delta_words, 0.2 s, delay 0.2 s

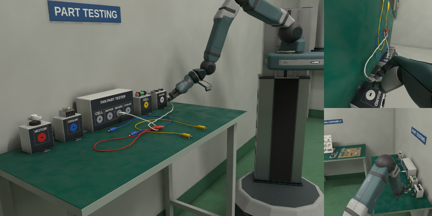R 31 289 1386, -67 63 39, -50 1 -87, 1, tips 16 35 125, 17 58 126, 7 45 62. Base. Camera 1148, -1 24 97, 100 3 0

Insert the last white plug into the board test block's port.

R right 2 down 6 away 9 tipaway 2 tipleft 1 close 1t501513496i501487495m500500500 B500500500
